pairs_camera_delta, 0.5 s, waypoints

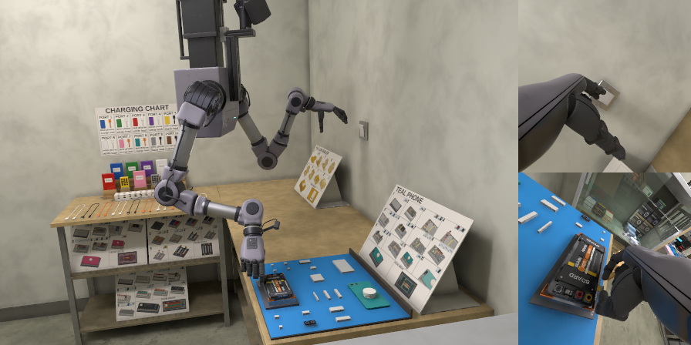R 1 344 1310, 5 97 22, -1 22 -98, 9, tips 15 29 108, 22 63 109, 5 44 74, -11 40 66, -27 37 59. L 344 -218 1892, 43 83 37, -90 35 26, 96, tips 15 12 123, 26 -105 124, 5 -106 125, -16 -106 122, -40 -102 103. Base. Camera 665, -5 -97 -22

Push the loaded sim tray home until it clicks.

R: position x=+5 y=-20 z=-4 rotation rx=-0.8 ry=-14.7 rz=-3.3 grip=+26 thumb thumb_x=+0 thumb_y=-18 thumb_z=+6 index index_x=+2 index_y=+19 index_z=+7 middle middle_x=+0 middle_y=+0 middle_z=+0 ring ring_x=+0 ring_y=+0 ring_z=+0 little little_x=+0 little_y=+0 little_z=+0 | L: position x=+0 y=-1 z=+0 rotation rx=-0.2 ry=+0.0 rz=-0.3 index index_x=+0 index_y=+0 index_z=+0 middle middle_x=+0 middle_y=+0 middle_z=+0 | base forward=+0 left=+0 turn_left=+0.0
